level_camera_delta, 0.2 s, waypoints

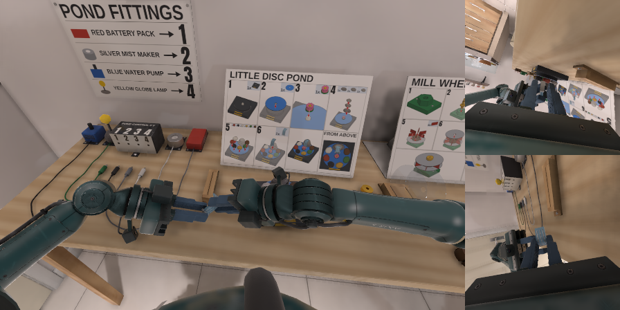R -35 384 267, -81 50 31, 53 85 1, 17. L -72 398 258, 89 44 12, -19 10 98, 20. Base. Camera 467, 0 66 75, 100 0 0

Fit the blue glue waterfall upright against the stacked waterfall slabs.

R500500500500500500483 L500500500500500500504
